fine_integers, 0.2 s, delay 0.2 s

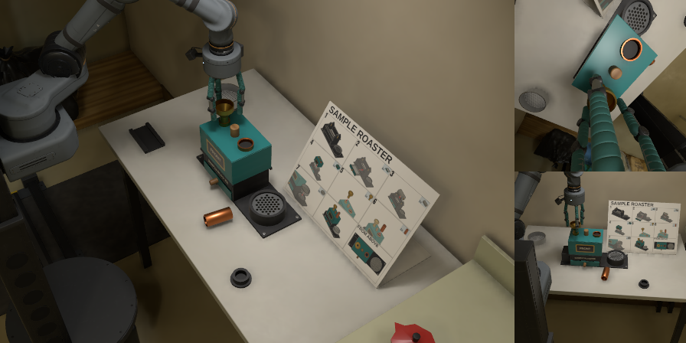R 550 -137 230, 0 0 -100, -20 -98 0, 72. Base. Camera -123 -1347 1368, 38 59 -71, 84 -54 0
54962,-13738,22972,-31208,3211,-11,7177,0,0,0

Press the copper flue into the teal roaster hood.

54621,-13947,25070,-31278,3284,-104,7176,-2,-9,0
